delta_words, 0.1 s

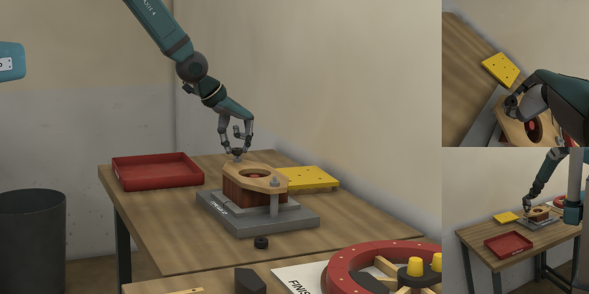R 38 376 1480, 0 100 0, 96 0 28, 12, tips 16 28 124, 15 68 125, 7 43 66. Base. Camera 1361, 0 24 97, 100 0 0

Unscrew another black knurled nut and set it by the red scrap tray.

R left 1 up 3 tipaway 0 close 12t500507498i501489497m500500498 B500500500
